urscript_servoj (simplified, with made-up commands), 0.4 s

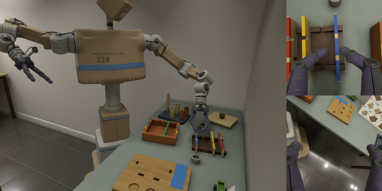R joints 67 131 -66 140 -35 37 137, 228 -368 382, 46 58 -67, 89 -33 32, 126, tips 0 -74 146, 0 74 147. L joints 16 49 -13 85 -65 -22 136, 427 390 90, 41 -29 -87, -59 -81 -1, 23, tips 0 20 146, 0 -20 146. Torso joints 617. Base. Camera 1152 -219 596, -88 34 -33, 35 94 1
right: servoj([1.1638, 2.2894, -1.1569, 2.4493, -0.6047, 0.6497, 2.3974])
right: rq_move(0)
right: set_thumb([0.000, -0.074, 0.146])
right: set_index([0.000, 0.074, 0.147])
left: servoj([0.2846, 0.8560, -0.2279, 1.4869, -1.1427, -0.3808, 2.3731])
left: rq_move(209)
left: set_thumb([0.000, 0.020, 0.146])
left: set_index([0.000, -0.020, 0.146])
set_torso([0.617])
set_base([0.000, 0.000, 0.0000])

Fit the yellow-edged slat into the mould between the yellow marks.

right: servoj([1.1648, 2.2924, -1.1580, 2.4505, -0.6046, 0.6515, 2.3958])
left: servoj([0.6071, 0.7940, -0.3663, 0.9123, -1.1259, -0.2518, 2.0386])
left: rq_move(208)
set_base([0.000, 0.000, -0.0004])
